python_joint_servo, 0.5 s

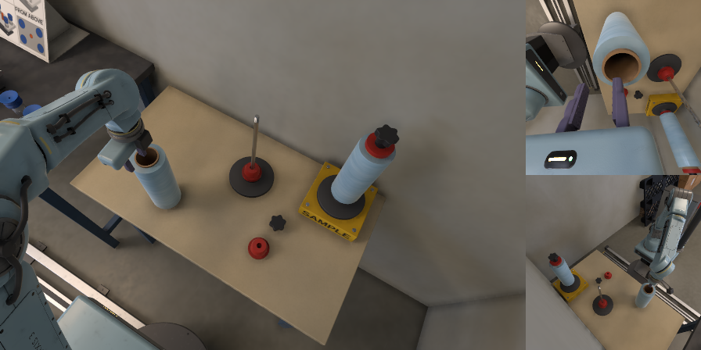R joints -32 24 -7 96 -17 71 88, 505 222 1026, 0 -1 -100, 99 11 0, 36. Torso joints 480. Camera 304 -171 1648, 43 18 -88, 50 -86 7
arm.servo_j([-0.553, 0.418, -0.121, 1.679, -0.294, 1.239, 1.537])
arm.gripper.move(0.036)
torso.move(0.480)

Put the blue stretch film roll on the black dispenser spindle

arm.servo_j([-0.557, 0.431, -0.119, 1.723, -0.268, 1.169, 1.561])
